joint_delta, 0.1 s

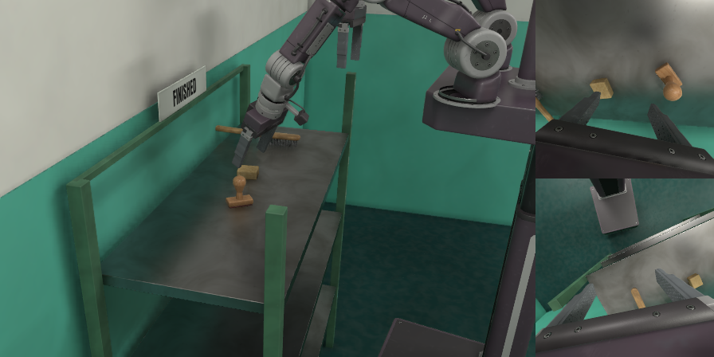R joints -29 25 89 0 66 29, 407 3 287, 0 0 -100, 0 100 0, 110. L joints 31 53 92 50 28 -84, 528 364 104, 42 -17 -89, 18 98 -10, 88. Torso joints 829. Camera -58 1478 600, 40 -82 -41, -90 -44 2

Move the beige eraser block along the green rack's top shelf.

R500500500500500500500 L431502477339471786500
